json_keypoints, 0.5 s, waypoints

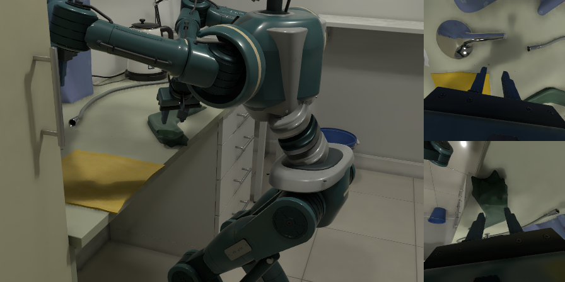R 304 29 820, 45 -37 -81, 63 78 0, 43. L 543 239 933, 18 0 -98, 1 -100 0, 34. Base. Camera -459 1154 1299, 46 -81 -37, -87 -50 3
{"right": {"points": [249.9, 73.7, 918.1, 284.1, 5.1, 820.6, 323.6, 53.8, 820.4]}, "left": {"points": [521.4, 239.4, 1051.0, 543.0, 212.5, 933.0, 542.7, 266.1, 932.9]}, "base": [0.0, 0.0, 0.000]}

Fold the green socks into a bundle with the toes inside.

{"right": {"points": [241.1, 80.3, 859.7, 275.4, 11.6, 762.3, 314.9, 60.4, 762.0]}, "left": {"points": [521.3, 239.4, 1050.9, 543.1, 212.5, 932.9, 542.6, 266.1, 932.8]}, "base": [-0.1, -0.1, 0.000]}
